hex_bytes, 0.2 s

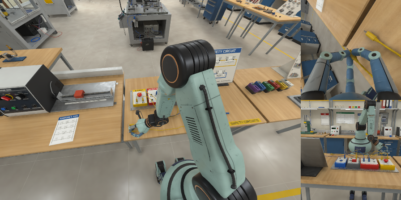R -124 669 222, -73 67 -10, 66 74 10, 8, tips 0 -11 143, 12 4 143, -12 4 144. Base. Camera 716, 0 81 58, 100 0 0

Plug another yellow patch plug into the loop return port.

83379175A7C67FC806FFF800800800800800800800800800800800800
